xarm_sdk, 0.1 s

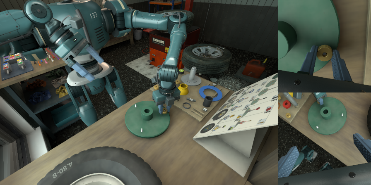R 328 -51 291, 33 43 -84, 78 -63 -1, 110. L 488 164 44, 0 0 -100, 31 95 0, 29. Base. Camera 767 -158 526, -63 41 -66, 59 80 -6
right.set_servo_cartesian([327.7, -50.8, 290.8, -179.2, -32.7, 50.4])
right.set_gripper_position(850)
left.set_servo_cartesian([488.4, 164.1, 43.6, -179.8, 0.0, 162.1])
left.set_gripper_position(226)
base.move(0.0, 0.0, 0.0)

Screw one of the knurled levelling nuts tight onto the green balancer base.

right.set_servo_cartesian([327.8, -50.6, 291.3, -179.2, -32.7, 50.5])
left.set_servo_cartesian([487.8, 164.9, 43.7, -179.8, 0.0, 133.6])
left.set_gripper_position(195)
base.move(-0.2, 0.1, 0.0)
